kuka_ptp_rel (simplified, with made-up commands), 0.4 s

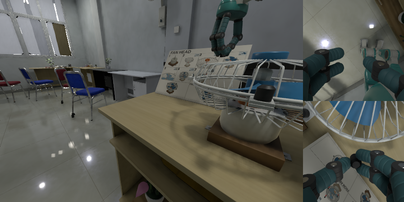R joints 137 78 -103 90 -67 87 117, 544 -294 230, 0 -1 -100, -18 98 -1, 5, tips 0 -11 145, 12 11 146, -12 11 147. L joints 121 94 -58 127 -57 104 -22, 351 254 294, 0 0 -100, 1 -100 0, 25, tips 0 22 145, 12 -21 146, -12 -21 146. Torso joints 388. Base. Camera 188 -11 197, 93 -11 -34, -12 -99 0

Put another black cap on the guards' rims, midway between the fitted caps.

R: PTP_REL {A1 1.46, A2 -9.13, A3 0.28, A4 4.68, A5 1.64, A6 -4.38, A7 6.65}
R: GRIP(0.0)
L: PTP_REL {A1 0.09, A2 -0.12, A3 0.01, A4 -0.05, A5 0.02, A6 0.07, A7 0.11}
L: GRIP(25.5)
